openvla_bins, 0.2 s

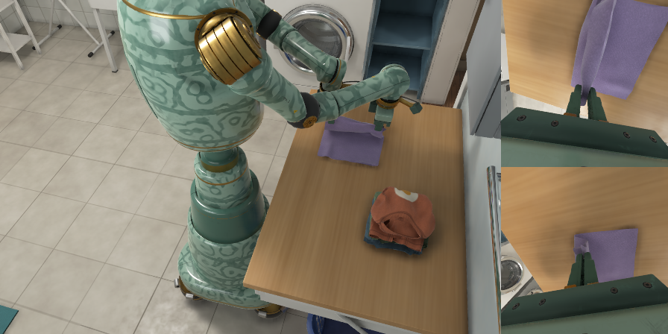R 405 -129 1330, 6 52 85, -27 83 -49, 2. L 264 -160 1367, 17 54 82, -27 83 -49, 13. Base. Camera 1790, -6 -68 -73

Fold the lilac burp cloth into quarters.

126 141 127 138 129 126 10 126 141 127 137 130 126 16 128 128 128
